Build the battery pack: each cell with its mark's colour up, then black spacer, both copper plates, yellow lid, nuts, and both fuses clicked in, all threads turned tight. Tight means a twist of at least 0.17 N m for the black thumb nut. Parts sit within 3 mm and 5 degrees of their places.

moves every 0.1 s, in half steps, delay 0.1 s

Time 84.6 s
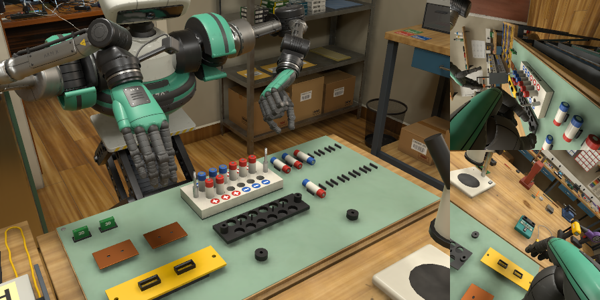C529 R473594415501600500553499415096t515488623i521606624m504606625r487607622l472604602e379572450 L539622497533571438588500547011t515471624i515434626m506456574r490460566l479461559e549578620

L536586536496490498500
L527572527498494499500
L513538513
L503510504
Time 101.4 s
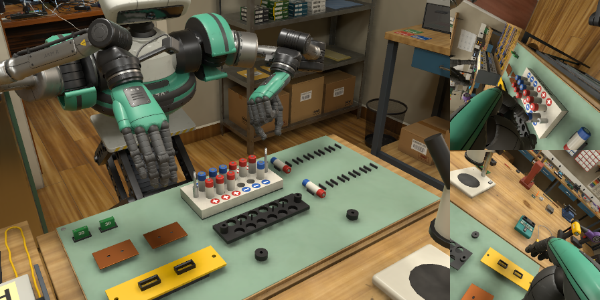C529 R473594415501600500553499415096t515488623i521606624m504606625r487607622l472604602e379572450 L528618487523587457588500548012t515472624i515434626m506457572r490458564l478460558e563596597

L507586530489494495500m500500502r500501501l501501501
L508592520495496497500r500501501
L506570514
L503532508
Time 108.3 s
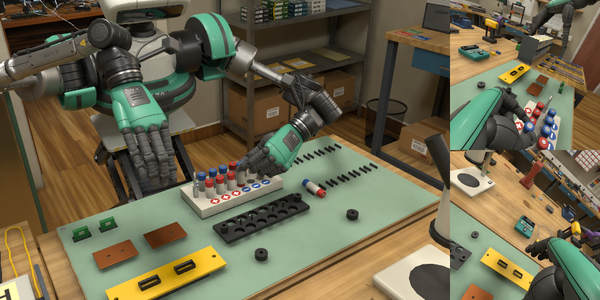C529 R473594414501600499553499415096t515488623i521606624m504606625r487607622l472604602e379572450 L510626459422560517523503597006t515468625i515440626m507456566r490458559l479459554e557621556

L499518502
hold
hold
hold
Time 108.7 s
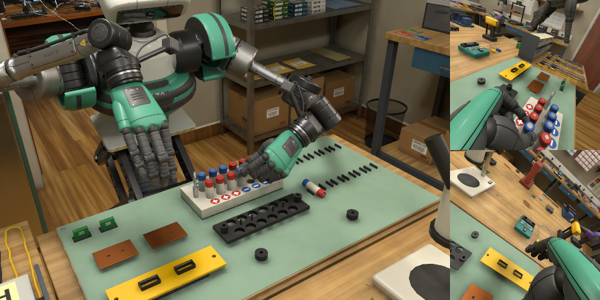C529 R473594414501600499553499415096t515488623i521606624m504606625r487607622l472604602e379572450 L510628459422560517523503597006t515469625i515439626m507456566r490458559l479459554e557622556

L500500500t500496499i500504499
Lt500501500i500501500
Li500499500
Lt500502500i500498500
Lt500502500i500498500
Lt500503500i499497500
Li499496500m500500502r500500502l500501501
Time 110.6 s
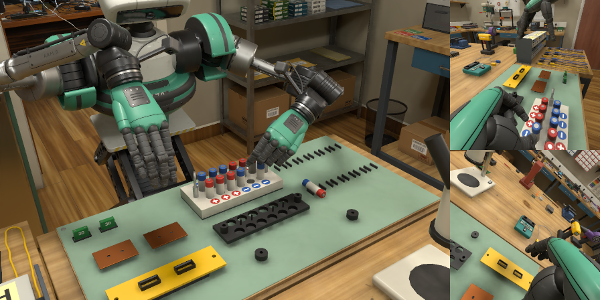C529 R473594414501600499553499415096t515488623i521606624m504606625r487607622l472604602e379572450 L517621460446584508536514592012t515472625i515434625m506456573r490460566l478461559e560614558

L528494512469516455500
L528496512467516454500
L528498512467516454500
L527498513469516455500
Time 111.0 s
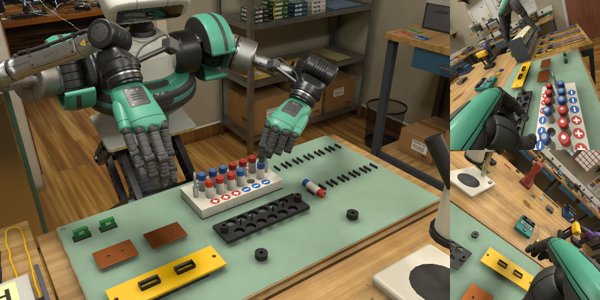C529 R473594414501600500553499415096t515488623i521606624m504606625r487607622l472604602e379572450 L524621462477597490552521583012t515472625i515434625m506457574r490460566l479461559e562611563

L527498513469516455500
L527500513469516455500
L528502512469514455500
L530506512469514455500e505486552
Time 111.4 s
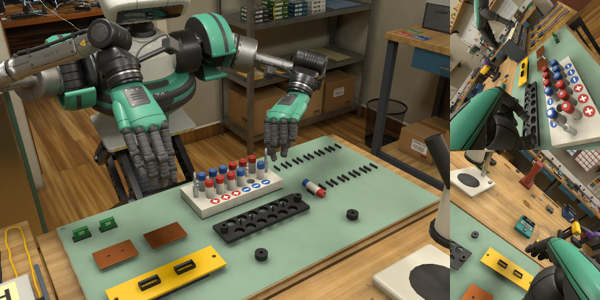C529 R473594414501600500553499415096t515488623i521606624m504606625r487607622l472604602e379572450 L532620464506594468568520571012t515472625i515434625m506457574r490460566l479461559e564610572

L530514512470516454500e504484560
L533528514469516455500
L536544513470516456500
L538566514473514460500
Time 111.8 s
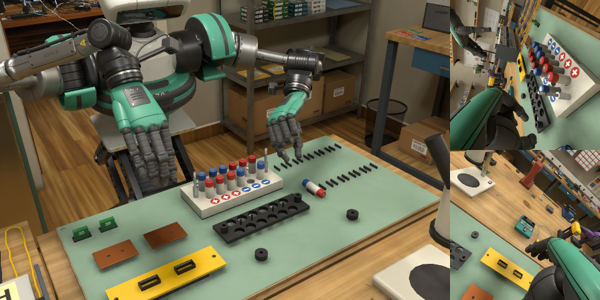C529 R473594414501600500553499415096t515488623i521606624m504606625r487607622l472604602e379572450 L539624465531578445580510559012t515472625i515434625m506457574r490460566l479461559e563607586

L537582512478512469500
L527570509484508479500
L513536504
hold
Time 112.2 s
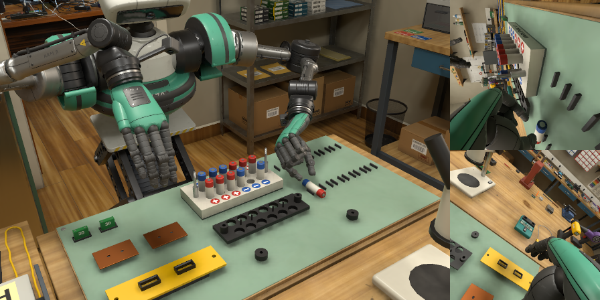C529 R473594414501600500553499415096t515488623i521606624m504606625r487607622l472604602e379572450 L546638467541561432585501552012t515472625i515434625m506457574r490460566l479461559e562606594

L500500500
hold
L500508500
L502522501
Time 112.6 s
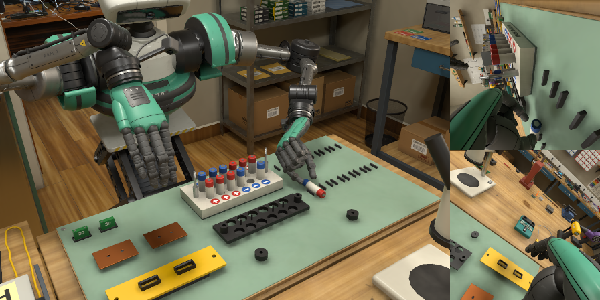C529 R473594414501600499553499415096t515488623i521606624m504606625r487607622l472604602e379572450 L546639467541561432585501553012t515472625i515434625m506457574r490460566l479461559e562606594

L502524501
L500514500
hold
hold
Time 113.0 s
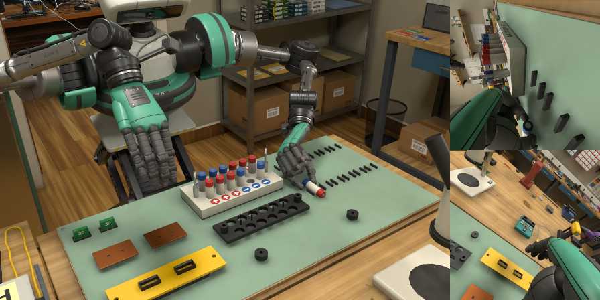C529 R473594414501600499553499415096t515488623i521606624m504606625r487607622l472604602e379572450 L547642467541561432585501553012t515472625i515434625m506457574r490460566l479461559e562607594

Lt500496500i500503500
Lt500494500i500505500
Lt501494500
Lt501494500i501505500
Lt501497499i501502500
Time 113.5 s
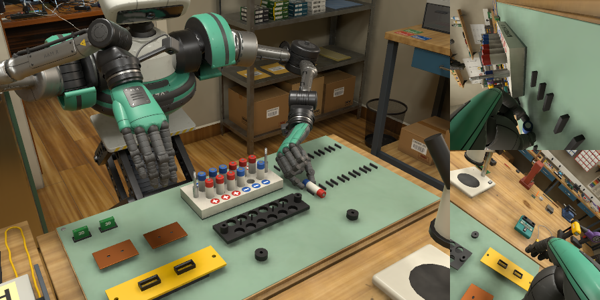C529 R473594415501600499553499415096t515488623i521606624m504606625r487607622l472604602e379572450 L547642467541561432585501553006t514468625i515438626m506457574r490460566l479461559e562607594

Lt501492497i501506498m500500499r500500499
Lt501488496i501511496m500500497r500500497l500500497
Lt501487496i502513496l501500497
L499496502t501489497i502510497m500500497r500500497
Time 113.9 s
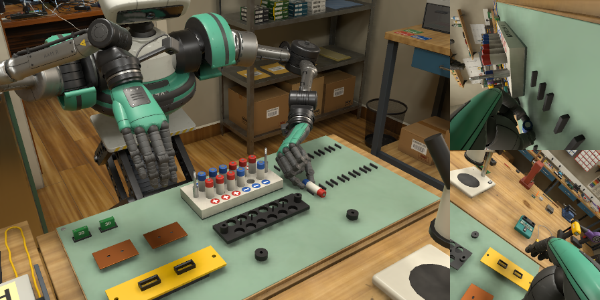C529 R473594414501600499553499415096t515488623i521606624m504606625r487607622l472604602e379572450 L547642467541562432585501553004t515467624i515439625m507457572r490460564l479461557e562607594

L497472501501498503500t501493498i501506498m500500497r500500497l501499498
L495442497504496506500t500494498i500505498m500500497l500500498
L487414496512492517500m500500497r500500497l500500498
L477398493517486529500m500500497r500499498l500499498
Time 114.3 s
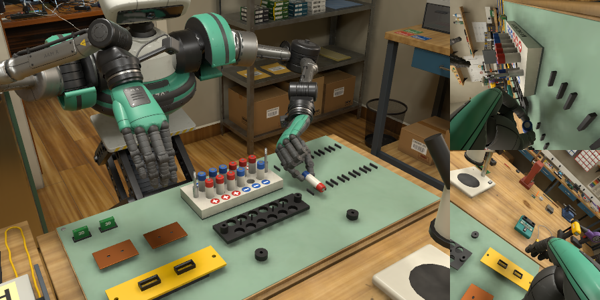C529 R473594415501600499553499415096t515488623i521606624m504606625r487607622l472604602e379572450 L545632467539566436583504555005t515467624i515438625m507456568r490460561l479461555e563606592

L472392493521482535500i501506499
L473398491523480538500t501492498i501508498m500499498r500499499
L473416491526478542500t501491498i502509498m500499498r500499498l500499499
L470436492528476543500t501490497i502510497m500499498l500499498e504490428
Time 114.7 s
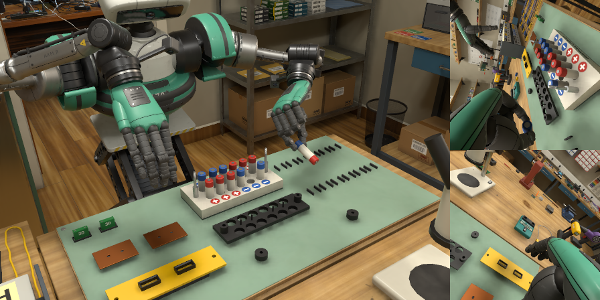C529 R473594414501600499553499415096t515488623i521606624m504606625r487607622l472604602e379572450 L539612466525585454572515568005t515467624i516438625m507456565r490459559l479459553e564606578

L470458492528476543500t501489497i502511497m500500498r500499498e502488438
L473472491527476545500t501487496i501512496m500500498e499492448
L475488492527478545500t501491498i501509498r499499498
L475494492527478545500t500495499i500505499r499499499
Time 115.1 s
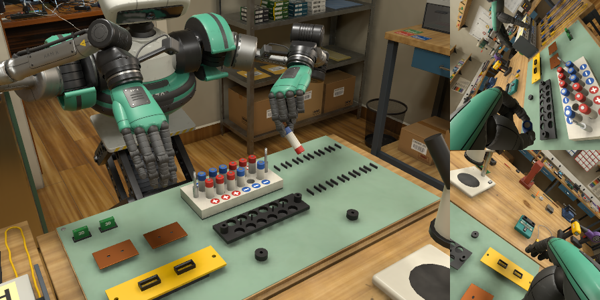C529 R473594414501600499553499415096t515488623i521606624m504606625r487607622l472604602e379572450 L532606465502597476553520582005t515467624i516438625m507455563r490458557l478458551e564605566

L472498493527476545500m500500502r500500501l500501501
L474500494527476545500
L474500494527478545500i501506498m500500503r500501502l501501502
L475502492527478545500
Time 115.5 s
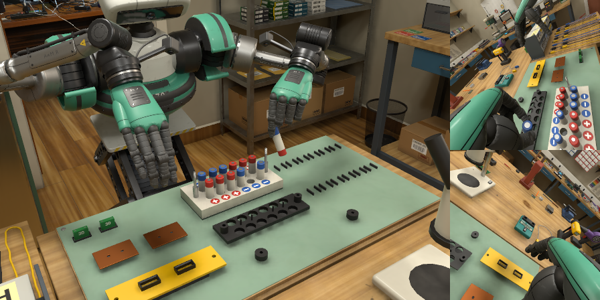C529 R473594414501600499553499415096t515488623i521606624m504606625r487607622l472604602e379572450 L525606464472596494533516593006t515467625i515438626m507455565r490458558l478459553e563606561

L474504494527476545500
L471510495528478543500
L467530495524480537500
L465554494517484529500
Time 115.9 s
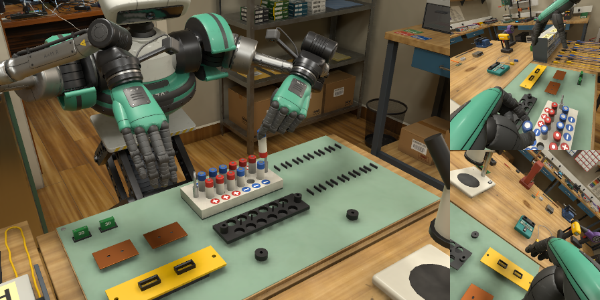C529 R473594414501600499553499415096t515488623i521606624m504606625r487607622l472604602e379572450 L518608463444583505514504599006t514467625i516438625m507455566r490458559l479460553e562609559

L477570497510492516500e496526521
L491568500
L500542500
L502516501
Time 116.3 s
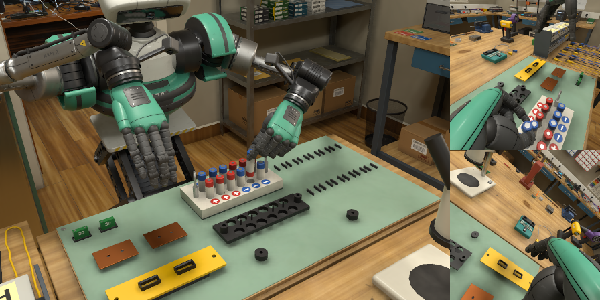C529 R473594414501600499553499415096t515488623i521606624m504606625r487607622l472604602e379572450 L515621463438578507511500599006t514467625i516438625m507455566r490458559l479460553e561614562

Lt501493498
Lt501494498
hold
hold
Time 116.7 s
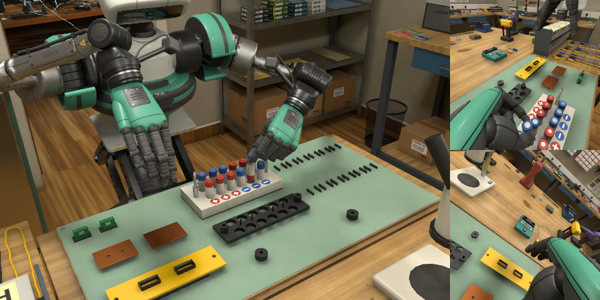C529 R473594414501600499553499415096t515488623i521606624m504606625r487607622l472604602e379572450 L515621463438578506510500599006t515467624i516438625m507455566r490458559l479460553e561614562

L497502501497500496500
L495506502496500491500
L496510503
L499512502497498496500
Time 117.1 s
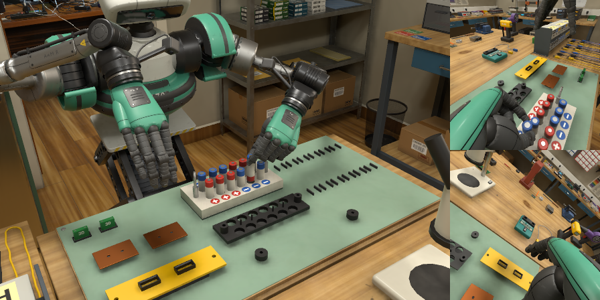C529 R473594414501600499553499415096t515488623i521606624m504606625r487607622l472604602e379572450 L515623463442581505510502599006t515467624i516438625m507455566r490458559l479460553e561614563

L499518502
L499522502500500500500
L500522500
L500518500
